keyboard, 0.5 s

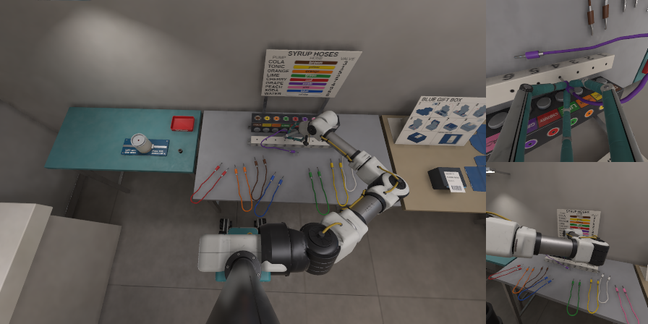R 251 1046 581, -41 88 23, -68 -46 56, 9, tips 0 -7 198, 11 5 199, -11 6 198. Base. Head 0 68. Camera 1144, -1 93 37, 100 1 0

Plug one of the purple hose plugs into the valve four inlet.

> f9 s1 k4 l2 x9
